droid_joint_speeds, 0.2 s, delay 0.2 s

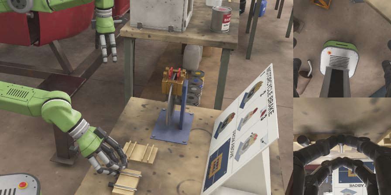R joints 28 -21 58 53 18 -51 -83, 573 -447 835, 65 -29 -71, 40 92 0, 7, tips 19 -12 146, 18 11 146, -18 5 145, -18 -5 145. L joints -16 15 71 20 129 136 -116, 580 54 988, 0 0 -100, 15 -99 0, 126, tips 18 74 147, 18 -74 147, -18 -74 147, -18 74 147. Torso joints 738. Base. Camera 496 -1191 1520, 17 84 -51, 98 -19 3

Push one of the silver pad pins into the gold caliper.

[-0.06, -0.17, 0.25, 0.17, 0.02, -0.30, 0.19, 1.00, 0.000, 0.000, 0.000, 0.000, 0.000, 0.000, 0.000, 0.000, 0.000, 0.000, 0.000, 0.000, 0.00, 0.00, 0.00, 0.00, 0.00, 0.00, 0.00, 0.00, 0.000, 0.000, 0.000, 0.000, 0.000, 0.000, 0.000, 0.000, 0.000, 0.000, 0.000, 0.000, 0.000, 0.000, 0.000, 0.00]
